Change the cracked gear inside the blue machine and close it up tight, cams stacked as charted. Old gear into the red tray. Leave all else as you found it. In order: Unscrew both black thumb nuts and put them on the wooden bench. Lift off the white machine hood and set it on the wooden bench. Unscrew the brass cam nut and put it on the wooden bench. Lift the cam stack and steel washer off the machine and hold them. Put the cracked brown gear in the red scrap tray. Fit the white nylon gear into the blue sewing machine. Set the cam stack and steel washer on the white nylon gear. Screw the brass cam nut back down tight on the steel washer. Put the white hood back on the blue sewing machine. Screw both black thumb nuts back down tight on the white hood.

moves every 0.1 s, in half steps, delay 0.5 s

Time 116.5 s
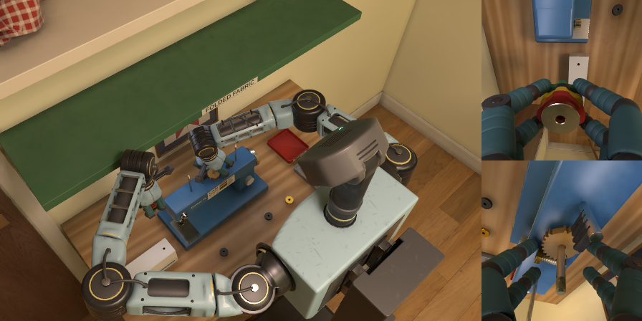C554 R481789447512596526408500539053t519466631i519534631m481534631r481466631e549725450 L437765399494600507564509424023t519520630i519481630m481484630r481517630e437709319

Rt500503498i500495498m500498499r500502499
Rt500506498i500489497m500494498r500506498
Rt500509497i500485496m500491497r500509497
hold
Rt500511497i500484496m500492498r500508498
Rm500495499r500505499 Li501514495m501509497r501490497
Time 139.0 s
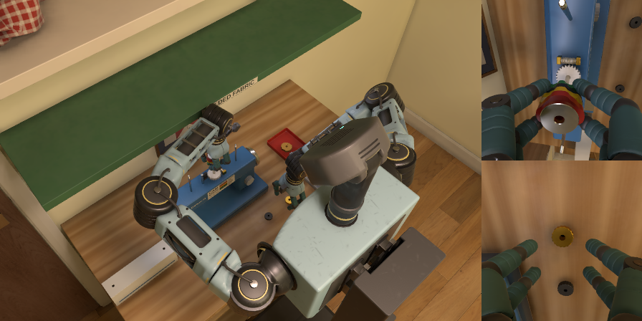C554 R542826442493600506560509421052t519466631i519534631m481534631r481466631e606734466 L479773443489599511564516424023t519519630i519480630m481483630r481517630e454708367

Li501514495m501509497r501492497
hold
R497498495 L497500495
hold
hold
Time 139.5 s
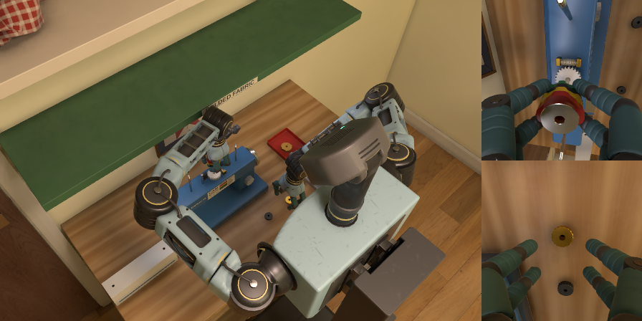C554 R542826442493600506560509421052t519466631i519534631m481534631r481466631e606734466 L479775443489599512564516425023t519519630i519480630m481483630r481517630e454709367

hold
R500500497
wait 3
L501502496
L503506497
L503508497
L501508498
L500508497
L500508497
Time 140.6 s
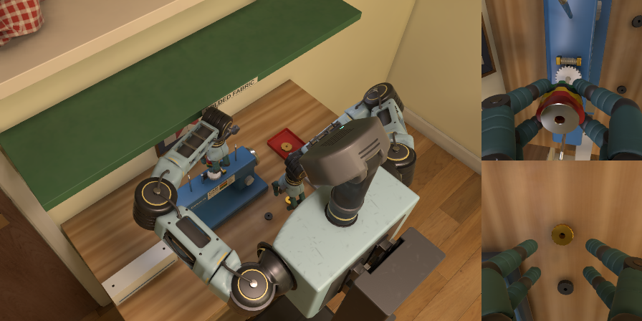C554 R541826441493600506560509421052t519466631i519534631m481534631r481466631e605734466 L479775443489599512564516425023t519519630i519480630m481483630r481517630e454709367

L501508496501500498500
L501510496
L500512497
L500512497
L500512497
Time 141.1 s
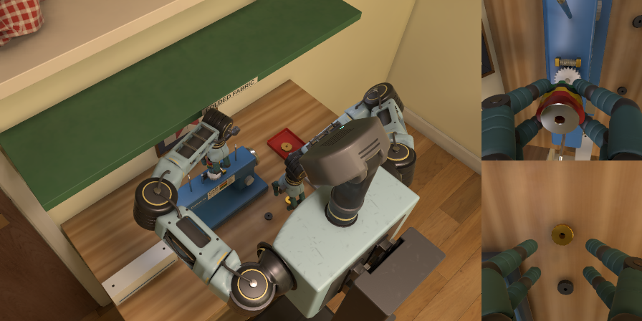C554 R541826441493600506560509421052t519466631i519534631m481534631r481466631e605734466 L479777443489599512564516425023t519519630i519480630m481483630r481517630e454710367

L500512497
L500512497
L500512497
L500512497498500499500
L500514497
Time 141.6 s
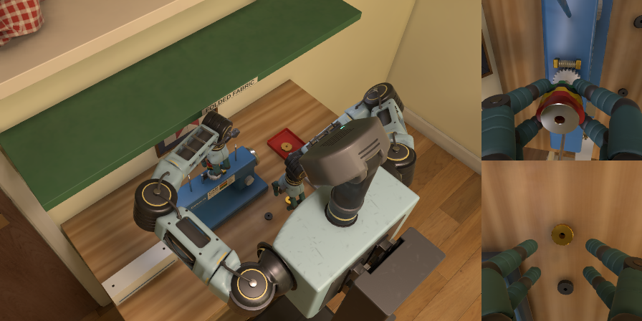C554 R541826441493600506560509421052t519466631i519534631m481534631r481466631e605734466 L479779443490599512564516425023t519519630i519480630m481483630r481517630e453711367

L500514497497500497500
L500514497
L500512497498500499500
L500512497498500499500
L500512497498500499500
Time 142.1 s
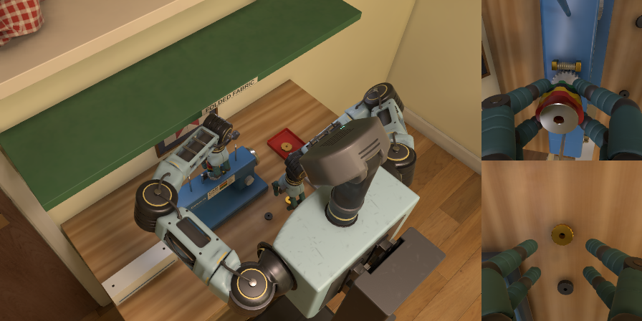C554 R541826441493600506560509421052t519466631i519534631m481534631r481466631e605734466 L479782443490599512564515425023t519519630i519480630m481483630r481517630e454712368

L500512497497500497500
L500514497497500497500
L500514497495500496500
L500512497
L500510497497500497500
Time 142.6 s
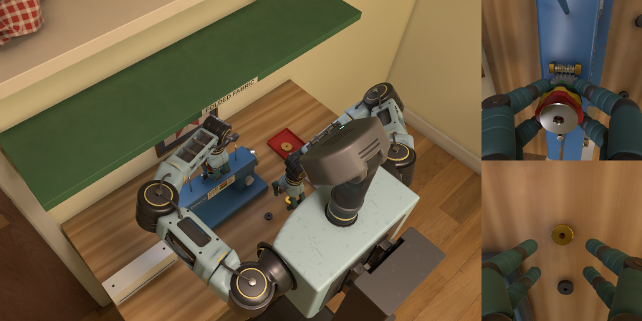C554 R541826441493600506560509421052t519466631i519534631m481534631r481466631e605734466 L479785443491599510564513424023t519519630i519480630m481483630r481517630e454714368

L500506497
L500504497
hold
hold
R498502499t500501500i500499500m500499500r500501500 Li501514495m501509497r501492498
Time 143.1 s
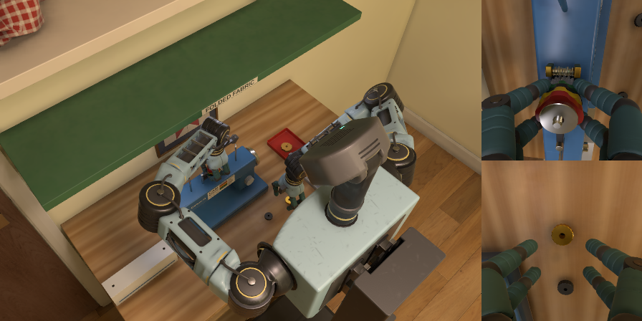C554 R541826441493600506560509421052t519466631i519534631m481534631r481466631e605734466 L479788443493600507564510424023t519519630i519480630m481483630r481517630e455716369

R497518500t500505500i500495500m500495500r500505500 Lt500496499i500507498m500504499r500496499
R496536502 Lt500501500i500499500m500499500r500501500
R497544500t500501500i500499500m500499500r500501500 L500502497500498500500t500502500i500498500m500498500r500502500
R499542502t500503500i500494499m500494499r500506499 Lt500504500i500496500m500496500r500504500
R501528498t500500501i500499500m500499500r500501500 Lt500510500i500491500m500488500r500512500
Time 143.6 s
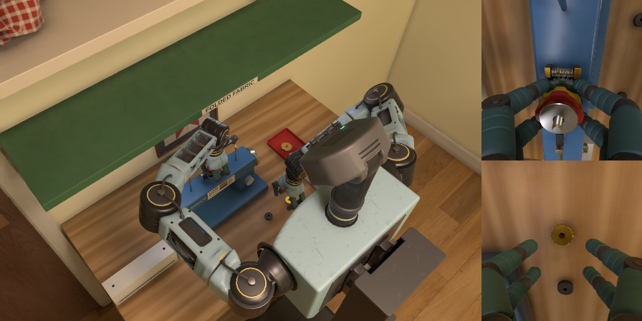C554 R541826441493600506560509421052t519466631i519534631m481534631r481466631e605734466 L479789443494600507564509424022t519519630i519480630m481483630r481517630e455717369

Rt500504500i500494499m500494499r500506499 Lt500511501i500489501m500487501r500514501
Rt500501500i500500501m500501500r500499500 Li500493501m500491501r500509501
Rm500501500 Lt500502501
Rt500499500
Ri500501500
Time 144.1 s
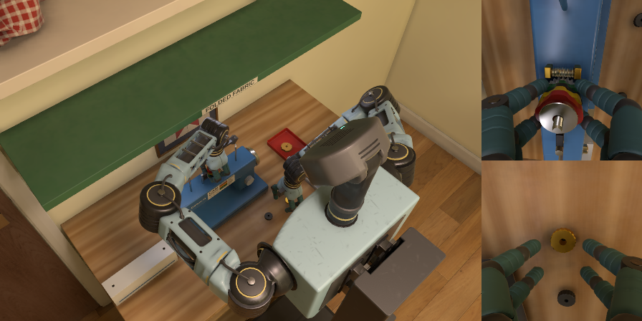C554 R541833442493600506560509421044t519470631i519530631m481530631r481470631e603737465 L479789443494600506565509424028t519522630i519478630m481481630r481519630e455717370

Rt500512500i500489500m500489500r500511500 L500484497503500503500
R500502497t500512500 L501462496509500508500
Rt500505500i500496500m500495500r500505500 L501436496511500509500
Rt500502499i500494498m500495499r500504499 L501418496
Rt500506497i500487496m500491497r500509497 L501420496505500504500
Rt500510496i500484494m500486495r500513495 L500432497
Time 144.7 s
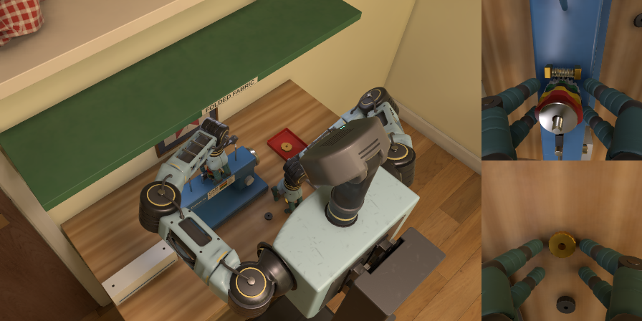C554 R541834442493600506560509421040t519472631i519527631m481528631r481472631e603738465 L479789443494600506565509424047t519531631i519469631m481470631r481531631e455717370

Rm500489496 L501452498
Rt500511497i500482494m500492497r500508497
hold
L500496497
Rr500502500
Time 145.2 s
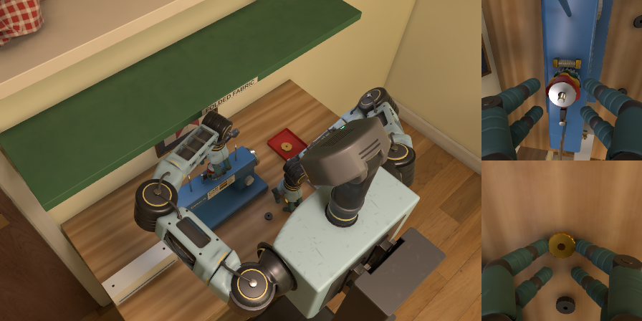C554 R541835442493600506560509421025t519479631i519521631m481517630r481482630e602738465 L479777443490599512564515425046t519531631i519468631m481470631r481531631e454710367

hold
R501496498 L498496493t499506500i500495500m500494500r500506500
R500470497 L485480477t499513500i500487500m500486500r500513500
R498436499500498500500 L467466453t500512500e471476454
R495398496500488500500 L438468421
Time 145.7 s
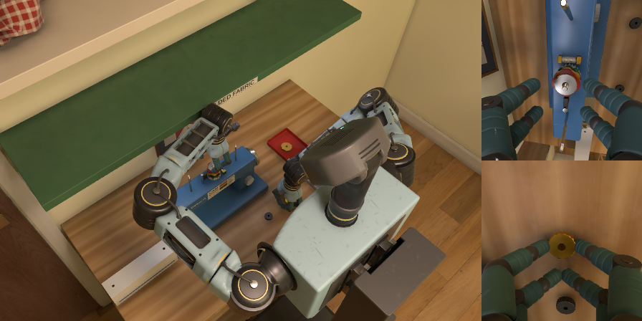C554 R541835442493600506560509421024t519480631i519520631m481507626r481493626e602738465 L479771443489599512564516425046t519531631i519468631m481470631r481531631e454708367

R490370494500476500500 L418482393
R485352493500468500500 L404500376
R484344491501464498500 L400516370
R480344493501464498500e512428505 L401538373
R471346494501462498500 L405558377
R453354494498460499500 L409580385
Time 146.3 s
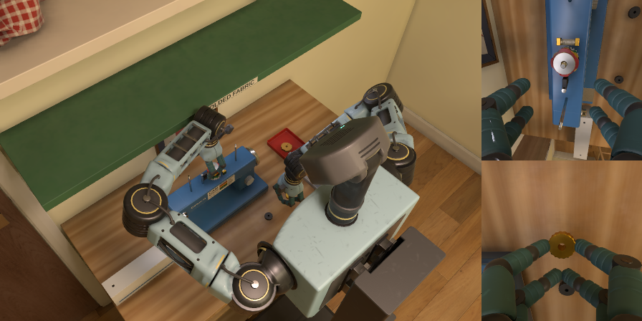C554 R540824442492600506563509423024t519480631i519520631m481507626r481493627e605734466 L473767435489599512564516425071t519544631i519457631m481457631r481543631e449705360

R430364493498456499500 L412596393
R404384492498454499500 L415606399
R380404492500454500500 L417610403e503540413
R363430491500456500500 L419610404e508534420
R353450490500460500500 L420610406
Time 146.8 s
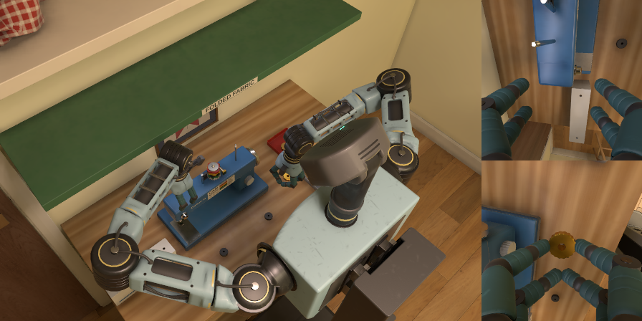C554 R536793441491599505579510440024t519480631i519520631m481507626r481493627e609721466 L453773411490599513564516425072t519544631i519456631m481456631r481544631e438708333

R347468491499462502500 L426604411
R349476492500464503500 L434594417
R363484491503468505500e382498460 L447574433502500501500
R383488492506472508500e403496459 L462554449
R412498496508478509500 L479530472
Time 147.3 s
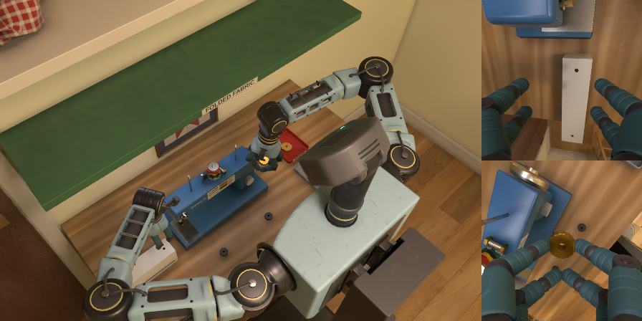C554 R514773440492600502594508467024t519480631i519520631m481507626r481493627e593711467 L435795391490599512564516425072t519544631i519456631m481456631r481544631e437717313

R438510499506484508500 L493512486
R463524500
R482532503
R494524500
R500514500
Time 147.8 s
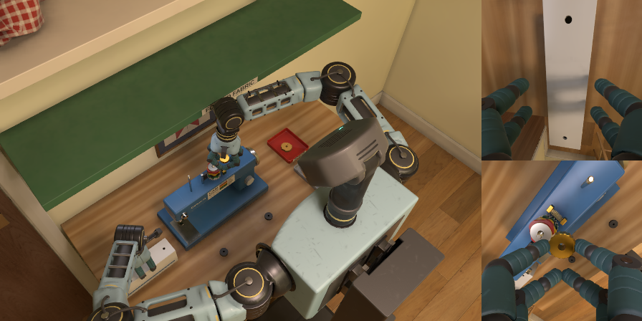C554 R486769438491600500599509490024t519480631i519520631m481507626r481493627e566710461 L423812377490599513564516425072t519544631i519456631m481456631r481544631e440722302

hold
hold
hold
hold
hold
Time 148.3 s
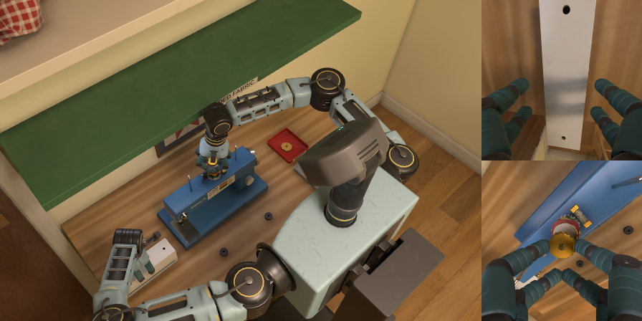C554 R479773438488599502599512496024t519480631i519520631m481507626r481493627e559712458 L422813376490599513564516425072t519544631i519456631m481456631r481544631e440723302

R504498501 L503498503
R506498502 L505498504
hold
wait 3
R504500498
R504504498
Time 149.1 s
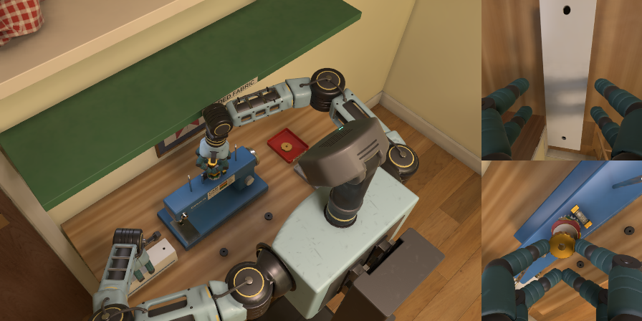C554 R479774438488599502599512496024t519480631i519520631m481507626r481493627e560712458 L423813376490599513564516425072t519544631i519456631m481456631r481544631e440723302

R504508498
R504510498
R503512500
R503512500
R503510500
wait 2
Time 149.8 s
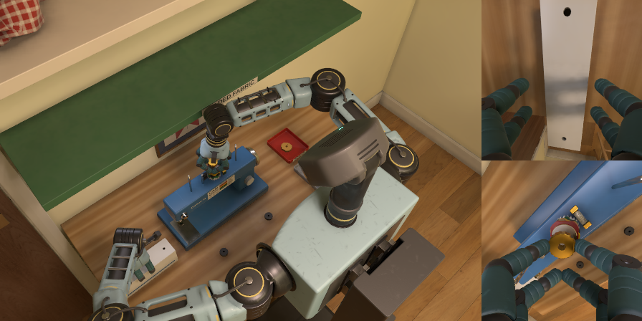C554 R479774438488599502599512496024t519480631i519520631m481507626r481493627e560713458 L423813376490599513564516425072t519544631i519456631m481456631r481544631e440723302

hold
R501500498500514500500t500512496i500481493m500497499r500503499
R498500499500532500500t500513496i500480492m500496498r500504498
R494500500496560505500i500479492m500495498r500505498
R490500502492586509500e495494496
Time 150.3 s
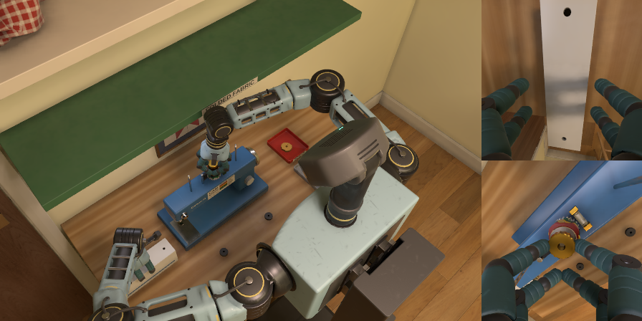C554 R479776439488599502599512496024t519480631i519520631m481507626r481493627e560714458 L423813376490599513564516425072t519544631i519456631m481456631r481544631e440723302

R488498508488614514500
R487498512486632517500
R487498515484644518500
R490498518486650520500e497494497
R495498522486652520500
R499498523486652520500
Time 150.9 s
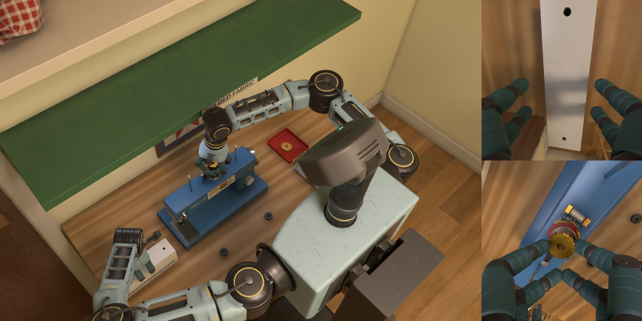C554 R478776439487599504594513469024t519480631i519520631m481506626r481494626e559714457 L423813376490599513564516425072t519544631i519456631m481456631r481544631e440723302

R505498522484652518500
R510500522484652518500e498498499
R514500520486652520500e497494497
R518500518486652520500e498496499
R522500514486652520500e498498499
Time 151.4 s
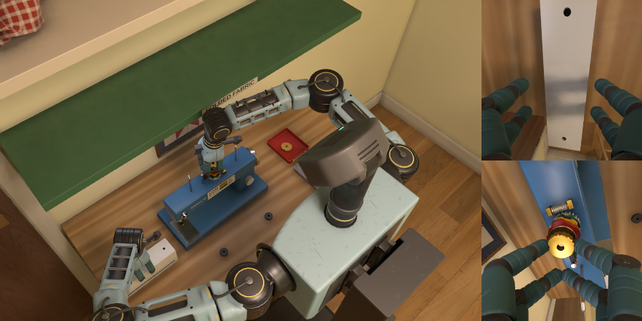C554 R475776442482598510524514404024t519479631i519519630m481506626r481494627e558712457 L423813376490599513564516425072t519544631i519456631m481456631r481544631e440723302

R523502510483652520500
R525502505483652520500
R524502500484652518500
R525502495486654520500e496508499
R522504490486654520500e500506500
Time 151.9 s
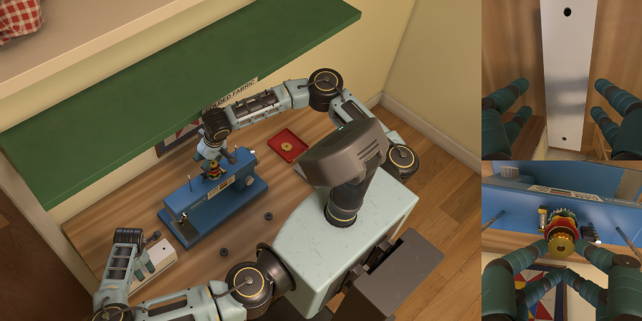C554 R476776446485597518427501432024t518480631i519519631m481506626r481494627e558712457 L423813376490599513564516425072t519544631i519456631m481456631r481544631e440723302

R520504486486652520500e500502500
R517504483486652520500
R514504480484652518500
R508504478484652518500
R503502479484652518500e500510500
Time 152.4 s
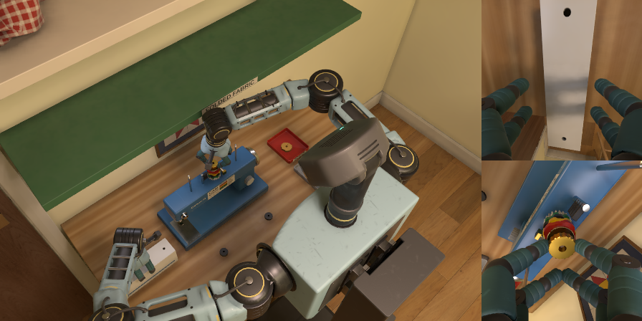C554 R481776447493598519406487532024t518481631i519520631m481506626r481494627e558713457 L423813376490599513564516425072t519544631i519456631m481456631r481544631e440723302

R500502479486652520500e500504500
R494502479486652520500
R492502482486644517500
R495502488490606512500
R498500493494560508500
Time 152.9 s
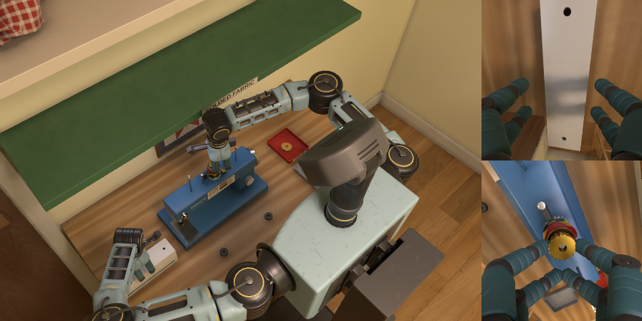C554 R484777444498599513485487598024t518481631i519521631m481506626r481494627e558715457 L423813376490599513564516425072t519544631i519456631m481456631r481544631e440723302

hold
hold
hold
hold
R504500498500498500500t500507498i500490497m500498499r500502499
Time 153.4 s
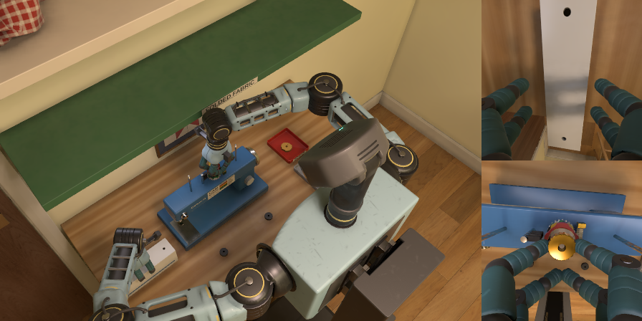C554 R482778440496600506575499566023t518480631i519520631m481506626r481494627e559716457 L423813376490599513564516425072t519544631i519456631m481456631r481544631e440723302

R504500498500496500500t500501500i500501500m500499500r500499500
R504500498500492500500t500498500i500502500m500502500r500498500
R504500501501486498500t500496500i500504500m500504500r500496500
R507500504503468497500t500494500i500505500m500511502r500489502
R508498506505446494500i500505500m500513503r500487503
R511498512509412489500t500498500i500502500m500513503r500488503e497490497
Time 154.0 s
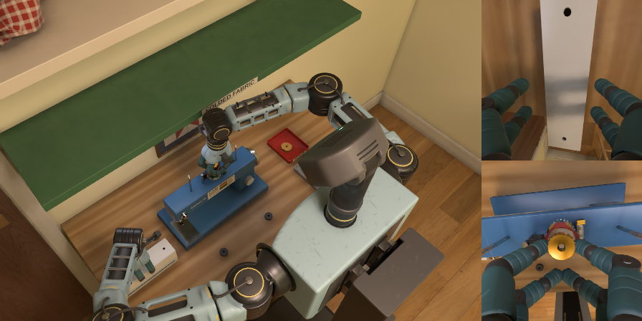C554 R482778439495600506582501558024t518480631i519520631m481506627r481494627e559717458 L423813376490599513564516425072t519544631i519456631m481456631r481544631e440723302

R511498515512384486500m500509503r500491503e497490497
R510498519514364483500t500501500i500499500m500506502e495486496
R507496519516354482500r500496501
R503496521516350482500
R497496521516348482500
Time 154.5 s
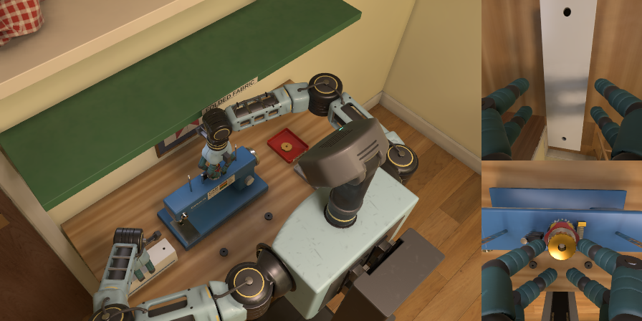C554 R483778440496600506571499570036t518474631i519526631m481515628r481484628e559717458 L423813376490599513564516425072t519544631i519456631m481456631r481544631e440723302

R493496520516348482500m500501500e497492497
R490496518516350482500e495486496
R487494512516350482500
R484496510516350482500
R482496506516350482500
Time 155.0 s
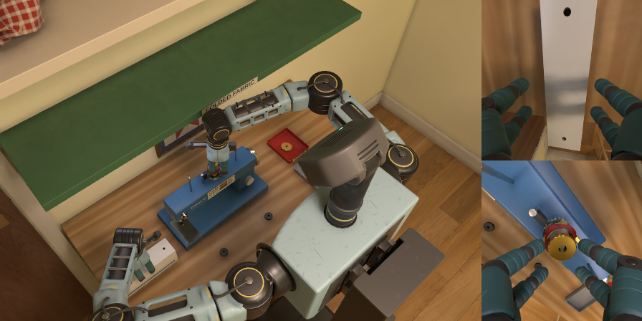C554 R484777444498599513488487598035t518474631i519526631m481524631r481475631e558715457 L423813376490599513564516425072t519544631i519456631m481456631r481544631e440723302

R482496503516350482500e498498499
R483496496516348482500e498496499
R482496493516348482500e498496499
R485498487516348482500e498498499
R487500484516350482500e498500499
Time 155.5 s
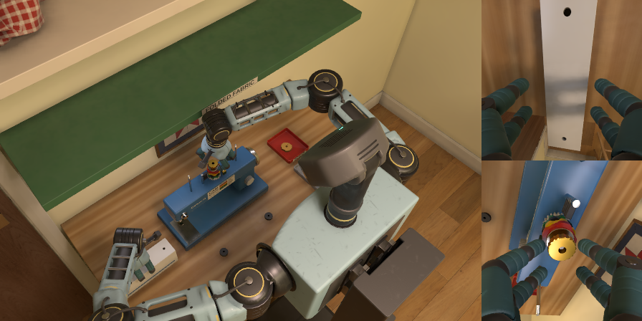C554 R481777447493598520408486536035t518474631i519526631m481525631r481475631e558713457 L423813376490599513564516425072t519544631i519456631m481456631r481544631e440723302

R491502479514350483500e500504500
R495502478514350483500e502508501
R501502477514350483500e502506501
R505502478516348482500e500506500
R510502479516348482500e500506500
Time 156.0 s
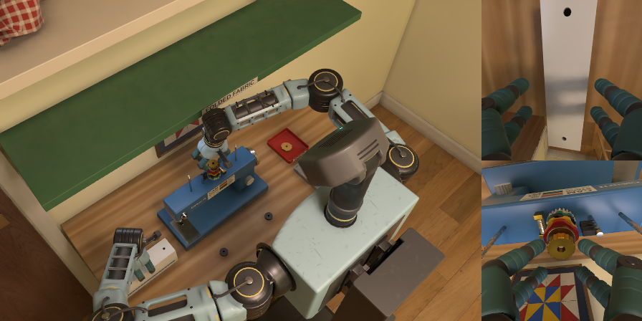C554 R477776446485597518424500436035t518474631i519526631m481525631r481475631e558712457 L423813376490599513564516425072t519544631i519456631m481456631r481544631e440723302

R514502480516348482500e498502499
R517502483516350482500
R522502487516350482500
R523502491514350483500
R525502495514356483500e500502500
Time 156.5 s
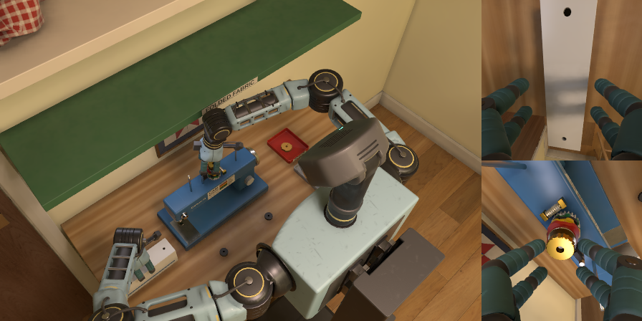C554 R475777442482598510519513403035t518474631i519526631m481525631r481475631e558713457 L423813376490599513564516425072t519544631i519456631m481456631r481544631e440723302

R520500498510396488500
R511500499505440494500
hold
hold
hold
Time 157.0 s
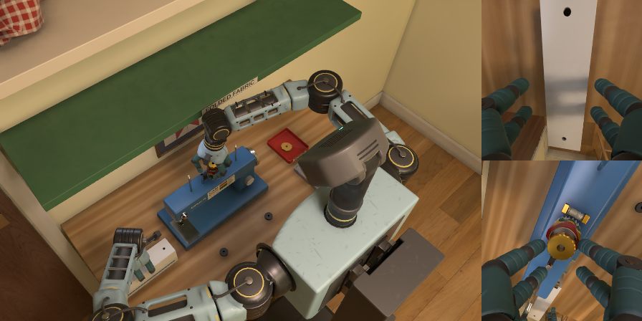C554 R478778439488599504595513471035t518474631i519526631m481525631r481475631e558714457 L423813376490599513564516425072t519544631i519456631m481456631r481544631e440723302

hold
R503498500500502500500t500505500i500495500m500495500r500505500
R503496500500504500500
R503496500500508500500t500506500i500495500m500495500r500505500
R503498500500512503500t500505500i500495500m500495500r500505500
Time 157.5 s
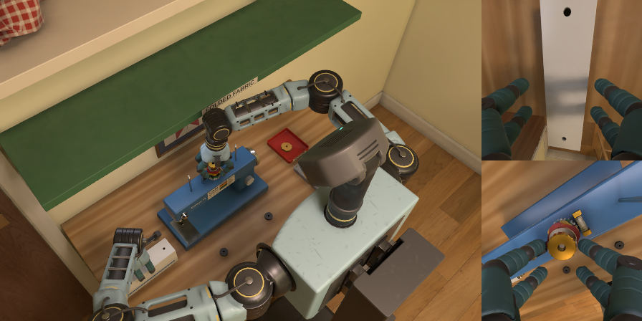C554 R480778439491600504598508517035t518474631i519526631m481525631r481475631e558714457 L423813376490599513564516425072t519544631i519456631m481456631r481544631e440723302

R500498500499530504500t500503499i500496499m500496499r500503499
R496498499495554506500t500507497i500488496m500490496r500510496
R490498502491588511500t500512495i500481493m500484494r500516494
R486496504487618515500t500513495i500480493m500485494r500515494e498498499
R485494508486638520500t500514495i500480492m500489495r500511495e500494500
R485494511486648520500m500494497r500506497e497490497
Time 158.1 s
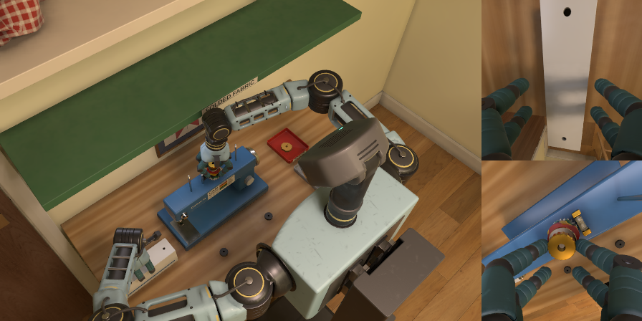C554 R480778439491600504599508514026t518479632i519522631m481520631r481480631e558714457 L423813376490599513564516425072t519544631i519456631m481456631r481544631e440723302

R489494517486650520500m500495498r500505498
R492494519484650518500
R497494521486650520500
R502494523486652520500e497494497
R506494521486652520500e497494497
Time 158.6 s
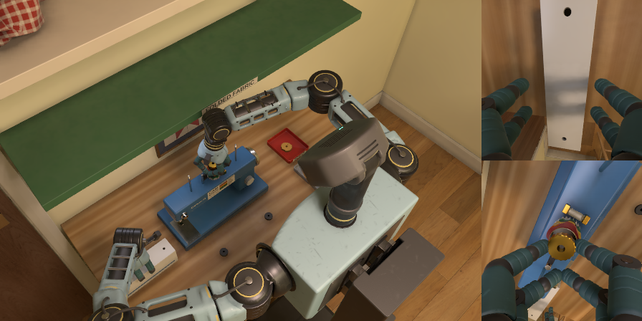C554 R477777439486599505588514454024t518480631i519520631m481506626r481494626e558714457 L423813376490599513564516425072t519544631i519456631m481456631r481544631e440723302

R512496520486652520500e497494497
R516496519485652521500e500498500
R518496516485652521500e498498499
R522498511483652520500e498498499
R523500507484650518500
